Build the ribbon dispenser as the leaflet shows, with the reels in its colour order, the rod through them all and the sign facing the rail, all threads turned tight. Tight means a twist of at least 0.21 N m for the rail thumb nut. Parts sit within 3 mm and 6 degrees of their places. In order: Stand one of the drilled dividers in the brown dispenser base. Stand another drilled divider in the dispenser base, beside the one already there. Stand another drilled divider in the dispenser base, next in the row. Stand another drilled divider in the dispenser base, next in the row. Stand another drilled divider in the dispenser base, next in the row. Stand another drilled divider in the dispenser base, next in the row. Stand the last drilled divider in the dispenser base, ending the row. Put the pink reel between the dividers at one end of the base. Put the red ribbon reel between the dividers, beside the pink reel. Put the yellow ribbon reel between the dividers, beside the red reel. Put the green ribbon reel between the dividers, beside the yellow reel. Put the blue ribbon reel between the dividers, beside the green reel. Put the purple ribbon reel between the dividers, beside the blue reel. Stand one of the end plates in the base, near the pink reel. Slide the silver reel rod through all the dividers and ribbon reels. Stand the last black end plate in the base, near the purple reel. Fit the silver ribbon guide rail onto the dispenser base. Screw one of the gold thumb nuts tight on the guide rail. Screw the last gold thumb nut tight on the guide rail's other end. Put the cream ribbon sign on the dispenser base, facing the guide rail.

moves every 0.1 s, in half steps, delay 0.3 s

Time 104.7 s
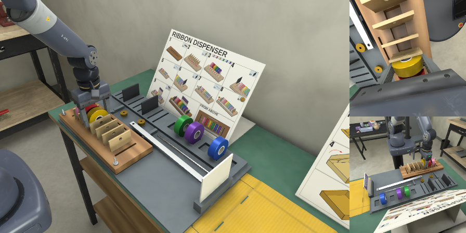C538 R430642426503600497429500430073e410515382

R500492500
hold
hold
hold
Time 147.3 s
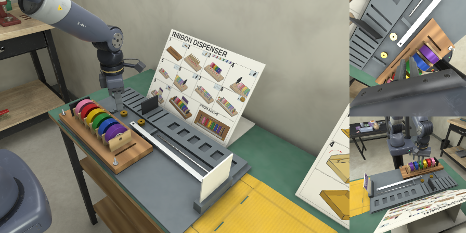C538 R456629422505600498515498401012e418513373

R585514452500552494500
R588516449500550494500
R589516448500546494500
R591518447500540496500
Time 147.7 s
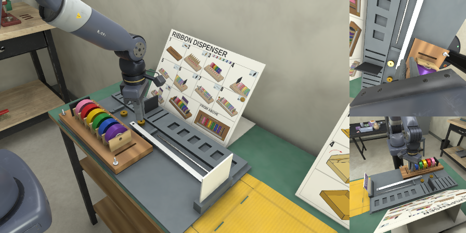C538 R474631412507600496474498403012e428516371

R589522448499534496500
R589526448499528496500
R584530450500522496500
R570530457500516496500
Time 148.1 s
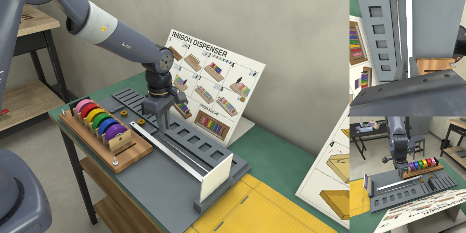C538 R494635402508599493444499417012e440522369

R547530472499510498500
R524526485499506498500
R509520495
R499512498
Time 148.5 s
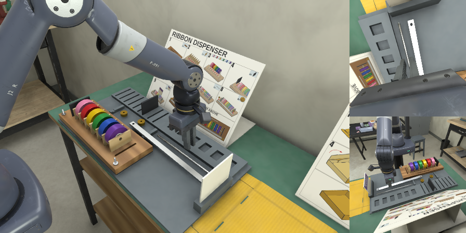C538 R511642392509599491432500427012e450530366

R497506499
hold
hold
R498500501
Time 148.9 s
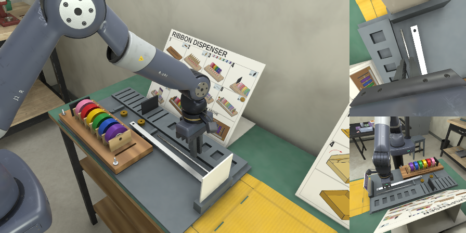C538 R513646391509599491430500428012e452532367

hold
hold
R499498498
hold
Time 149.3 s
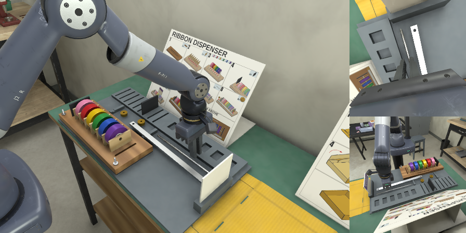C538 R513646391510599491430500428012e452532367

R499504498
R499516498
R499524498
R497520499
R497514499
R498510501
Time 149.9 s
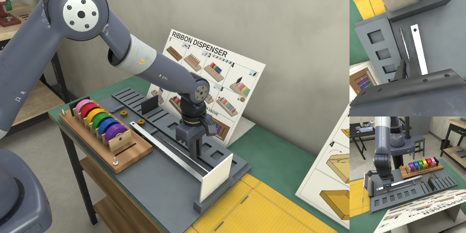C538 R514650391510599491430500428012e453534367

R500506500
hold
hold
R499498498500500500488
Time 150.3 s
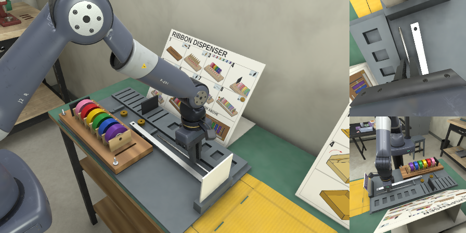C538 R513652391510599491430500428012e454536368

hold
hold
R497498499
hold
hold
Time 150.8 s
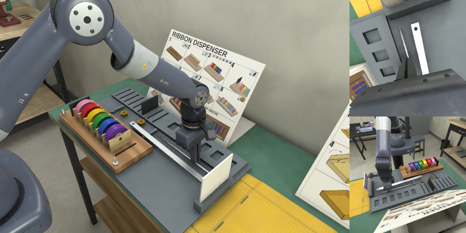C538 R514652391510599491430500428000e455536368

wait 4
R498500501
hold
hold
hold
R491498503507502506517
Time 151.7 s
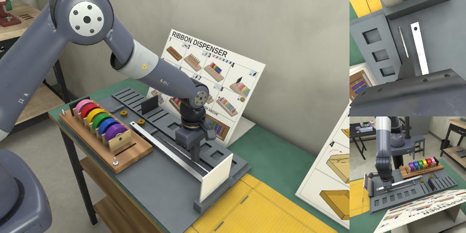C538 R513652391509599491430500428000e454536368

R486496507513504512500
R488496507512504510500
R489496506509502507500
R491498503507500506500
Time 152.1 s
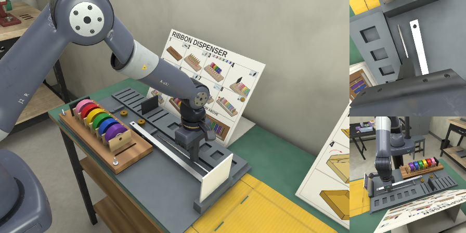C538 R512652392505600495429500429007e455536367

hold
R497498499
hold
hold
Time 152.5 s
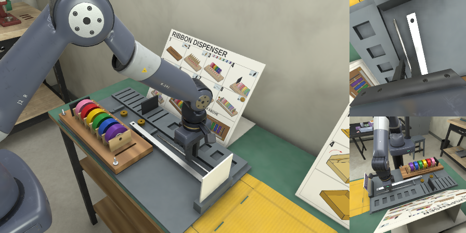C538 R510652393500600500429500430017e455535366

hold
R500510500500502500500
R500518500
R497518499
R497512499
hold
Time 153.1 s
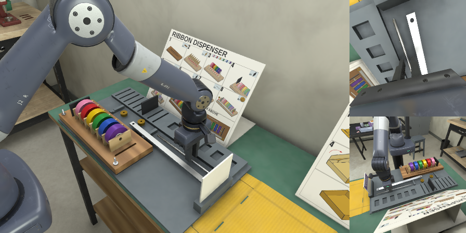C538 R510653393500600500429500430017e456536366

hold
R499500498500500500483
hold
hold
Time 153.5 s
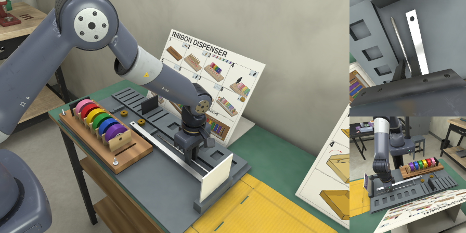C538 R510656393500600500428500430017e457538367

hold
hold
hold
hold
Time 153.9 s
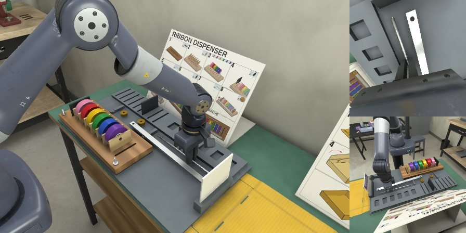C538 R510656393500600500428500430007e457538367

hold
R499476498
R494454496
R476446481
R456450463
R438454448
R427462440
